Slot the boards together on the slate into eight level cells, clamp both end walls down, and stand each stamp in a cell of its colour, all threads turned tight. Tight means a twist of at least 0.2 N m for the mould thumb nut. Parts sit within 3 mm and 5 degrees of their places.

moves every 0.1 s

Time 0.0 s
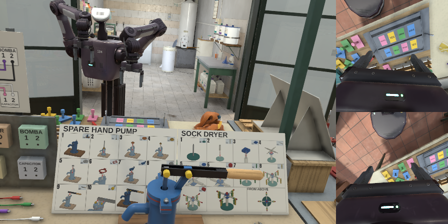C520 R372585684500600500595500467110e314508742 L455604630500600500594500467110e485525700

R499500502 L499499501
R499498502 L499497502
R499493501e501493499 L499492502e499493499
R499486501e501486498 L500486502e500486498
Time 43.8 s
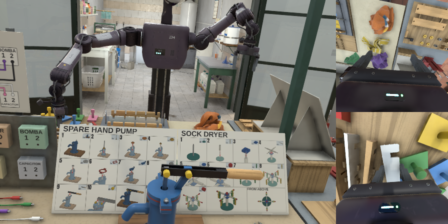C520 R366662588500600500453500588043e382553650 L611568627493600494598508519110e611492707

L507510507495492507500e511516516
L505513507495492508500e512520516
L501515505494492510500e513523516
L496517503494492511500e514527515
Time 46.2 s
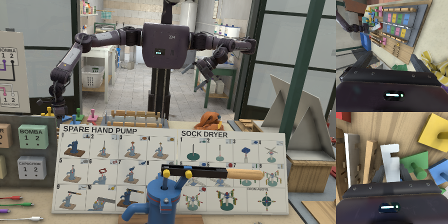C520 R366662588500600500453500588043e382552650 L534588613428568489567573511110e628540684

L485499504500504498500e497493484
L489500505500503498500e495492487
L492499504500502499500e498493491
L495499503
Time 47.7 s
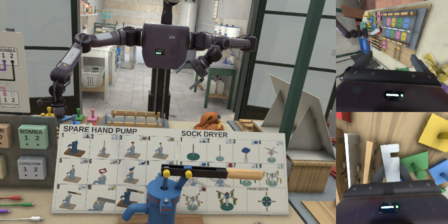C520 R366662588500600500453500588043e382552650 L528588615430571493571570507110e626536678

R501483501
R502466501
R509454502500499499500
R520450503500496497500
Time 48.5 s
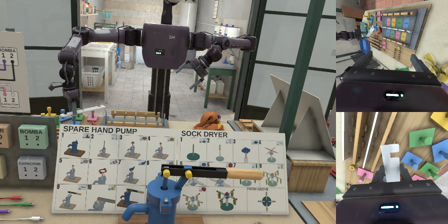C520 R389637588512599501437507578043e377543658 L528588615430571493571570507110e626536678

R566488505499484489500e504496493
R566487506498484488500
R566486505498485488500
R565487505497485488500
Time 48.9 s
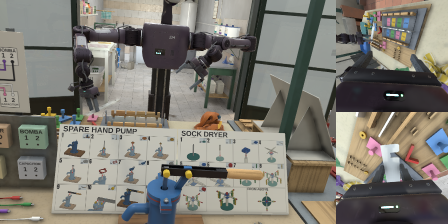C520 R417632589528596502423521560043e378542656 L528588615430571493571570507110e626536678

R565487504496485488500
R565488505496485489500
R565487505496486488500e512499483
R564487505495486488500 L502498502
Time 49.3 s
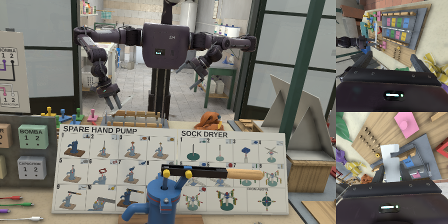C520 R446626589543590504417538540043e381543650 L528588615430571493571570507110e626536678

R564486505494486488500 L509491503
R564486505493486488500 L513486503499500500460
R564486505493487488500 L502497502499500501460
R563486504492488488500 L485514500500500501460
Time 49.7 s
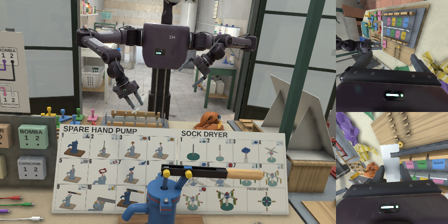C520 R475620590557582506419555517043e388545642 L531585615429570493570571507109e627536681

R562487503492488488500 L472527497500500500460
R559488503492489488500e523505481 L466533495500500500460
R547490503493492490500 L467532496500500500460
R532491503495494493500 L472527498499500500460e489505473
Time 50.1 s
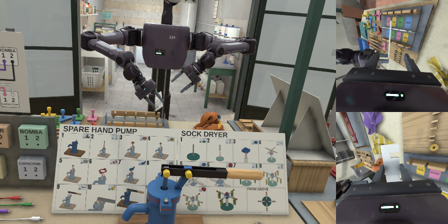C520 R500616590568573507427569497043e396547635 L517598613429570494570571507070e622539669

R515495503 L477521499499500500460
R504498502 L482516500500499500461
L490509500500499500500
R499499501
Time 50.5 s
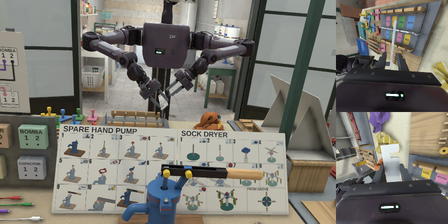C520 R504615590570571507430571493043e398547633 L510606613429570493570571507029e618541662

hold
hold
hold
hold
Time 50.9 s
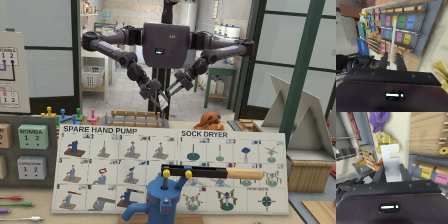C520 R504614590570571507429571493043e398547633 L510606613429570493570571507023e619541662

R499499501
hold
R499499501 L499499501
R498499501 L498499501
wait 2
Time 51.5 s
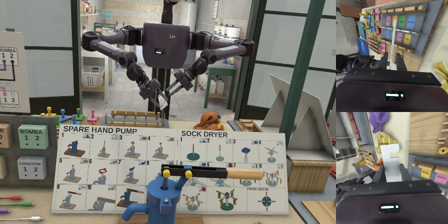C520 R504614590570571507429571493043e398547633 L509606613429570493570571507023e618541662

L500500501
hold
L495504501
L487512500
L481518499
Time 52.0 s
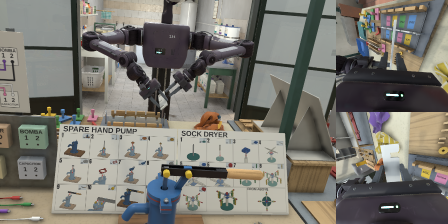C520 R504614590570571507429571493043e398547633 L508607613429570493570571507023e617543660

L481519499
L486513500
R500499502 L494505501
L499500502499500500500
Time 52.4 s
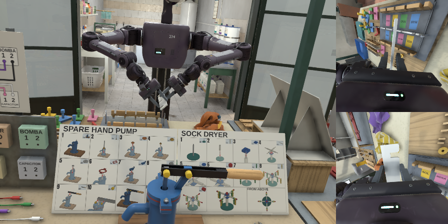C520 R503615590570571507430571493043e398547633 L501614612429570493570571507023e613546655

hold
L501500502500500500477
L500500501
hold
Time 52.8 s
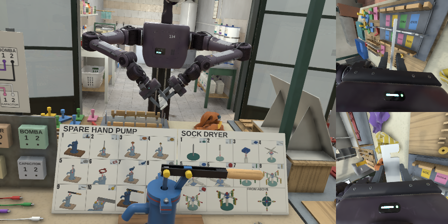C520 R504614590570571507429571493043e398547633 L501614612429570493570571507023e613546655

hold
L500499501
hold
hold
hold
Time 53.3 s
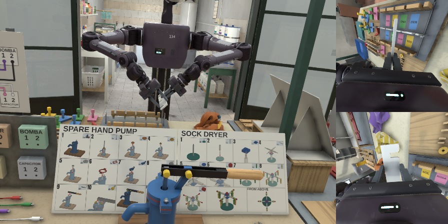C520 R504614590570571507429571493043e398547633 L501614612429570493570571507005e613546655

hold
hold
R500499502499500500516
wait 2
R500500501
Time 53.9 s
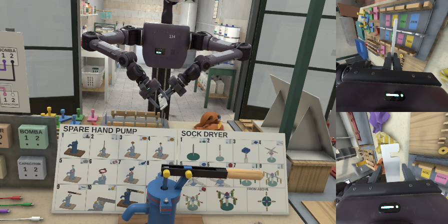C520 R504614590570571507429571493059e398547634 L501614612429570493570571507005e613546655

hold
hold
R495494501
R486485500
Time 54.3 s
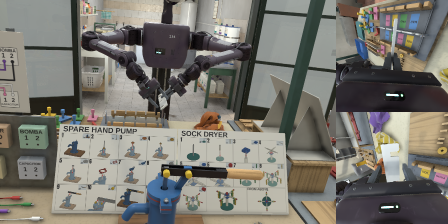C520 R502613590570571506429570493059e397547634 L501614612429570493570571507005e613546655

R471483498500500503500
R455489497499500509500
R446499497498499514500 L498497501497503499500
R442509497498499518500 L495492501493507496500
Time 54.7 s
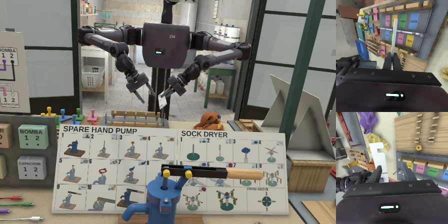C520 R482610589558581506419559492059e390541639 L500614612430571493571570502005e613546655

R440514496497500520500 L493493502487515492500
R439515497497500520500e496487505 L493500502479526488500e484483480
R438515497497500520500e498488504 L492506502475532486500e479481477
R439514497497500521500e499491502 L491509502475534486500e477482477
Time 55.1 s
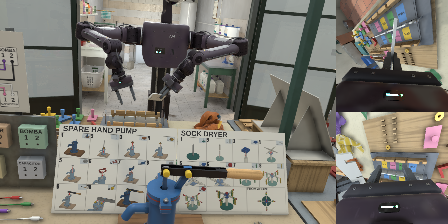C520 R455617588532595503406532491059e387536643 L497614613440580494572551452005e606539648

R439514497497500521500e500494501 L491511502476536486500e473483477
R441513497497500520500e501491500 L491511501477537486500e470483478
R449511498498500518500e502489499 L491511502479537486500e468483479
R461507499498500514500e503493498 L491512502481538486500e465483480
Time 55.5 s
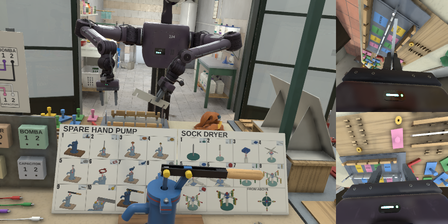C520 R431622588505600500401505490059e386532645 L492620613454589496536514408005e593532638

R477504499499500509500 L491512502483539487500e462483482
R491502501 L492512503484540487500e461482485
L492511503486541487500
L491511502488541487500
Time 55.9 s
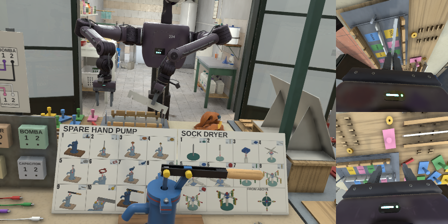C520 R427623588500600500400500491059e386531645 L488626614470595498475490404005e575524632

L491511502489542488500
L491511503491543488500e454488495
L492511503493543489500e452487499
L492510502495543489500
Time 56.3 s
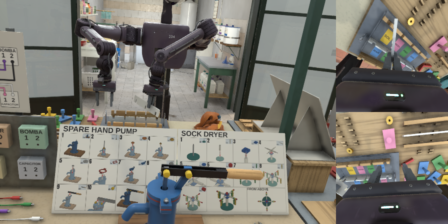C520 R427623588500600500400500491059e386531645 L484631615487599499420489441005e555518631

L494510502496542489500e459500501
R501498501 L495512502498541490500e469514498
L496515502500531493500e481526495
L496520502500514497500e488528495
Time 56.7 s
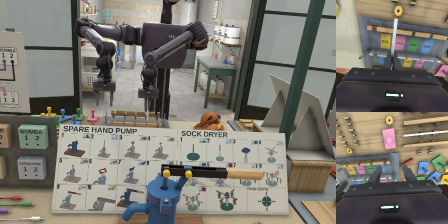C520 R427623588500600500400500490059e386531645 L481637615500600500401500489005e541523631

L497518501e495523496
L499508501499500500500e497513498
hold
L501499502
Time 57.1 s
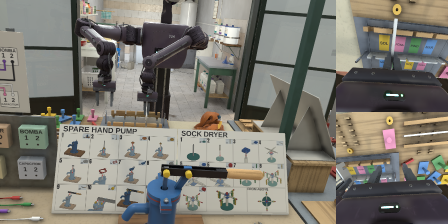C520 R427623587500600500400500490059e386531645 L480641615500600500400500490005e540528630

L501499502
hold
hold
R503499501 L502499501
hold
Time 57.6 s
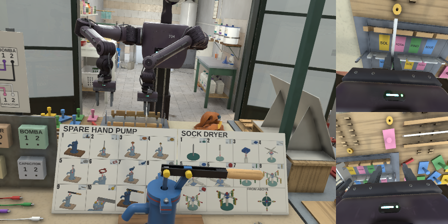C520 R427623587500600500400500491059e386531645 L480641615500600500400500490005e540528630

hold
L501499501
hold
L501500501
L501504502
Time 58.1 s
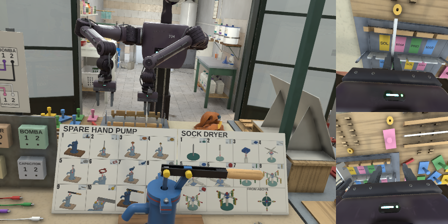C520 R427623587500600500400500490059e386531644 L481642615500600500401500490005e540528630

L501509503500501500500e501513498
L501512503e503521497
L501514502e503521497
L501513501e501518498
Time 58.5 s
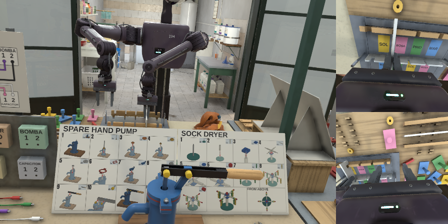C520 R427623587500600500400500491059e386531644 L481647616500600500400500491005e541535629

L501510501e498513500
L500510501e497511499
L500511501
L501511501
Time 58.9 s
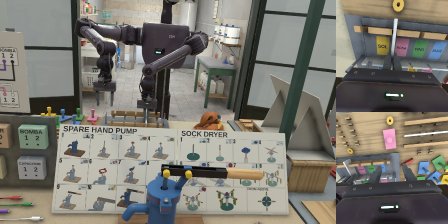C520 R427623587500600500400500491059e386531645 L480652616500600500400500491005e541540629

L501510502e499514500
L501505501
hold
hold
hold
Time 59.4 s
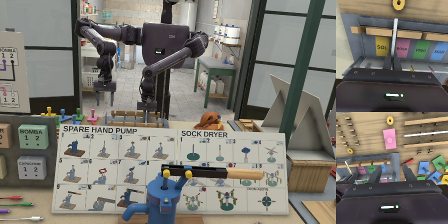C520 R427623587500600500400500490059e386531644 L480654616500600500400500491005e541543629

L501501501499500500516
hold
hold
L501500501
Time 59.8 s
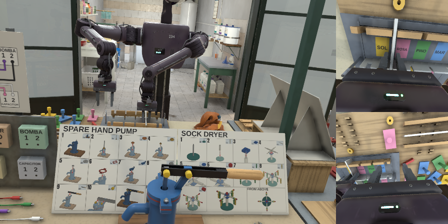C520 R427623587500600500400500491059e386531644 L480655615500600500400500491021e541544629

hold
R501499502
R495502500500505500470 L502491501
R483507496500515500500 L502477501
R470512492500527500500 L511468501
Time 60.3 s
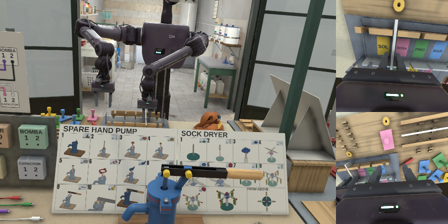C520 R424625586500600500400500501058e385532645 L481650615500600499400500491021e543541629

R459517488499537500500 L529466499
R453519486499542500500 L546471497
R453519486500543500500 L556481496e548479505
R453520486500544501500e503510495 L560488496
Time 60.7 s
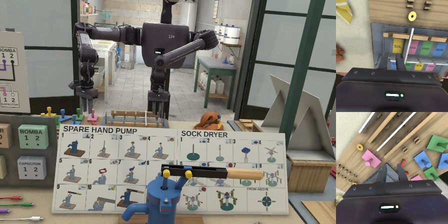C520 R404633581501600500419501558029e383538648 L498638613500600499400500491021e561530629

R452520486500544501500 L561490496
R452519486499543501500 L560490496
R455520488499543500500 L560490496
R465520491499534500500 L560490496
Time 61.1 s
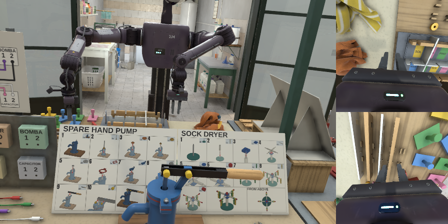C520 R382643575501600500473500596029e386544644 L525634610499600499400499491021e583524635

R478519495500518501500 L561490497
R491514498500506501500 L561490496
R499505500 L561490496e534500527
R501499501499500500500 L560489496e535509529
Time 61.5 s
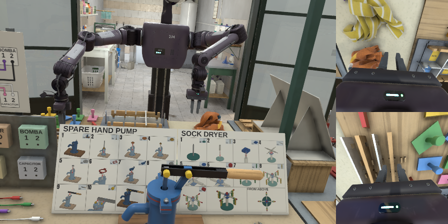C520 R376649574500600500490500600029e390548641 L551630606499600499400499491021e602522647

L561489497e529509528
R500499502 L560490497
L559490496
L551491496e513507517
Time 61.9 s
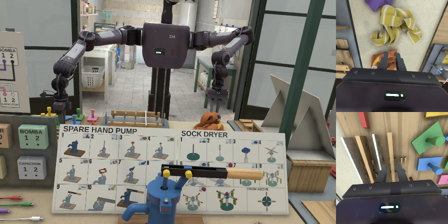C520 R376649574500600500490500600029e389548641 L577625603499600499400499491021e615524660

L538494498e508508510
L524496500e503504504
hold
hold
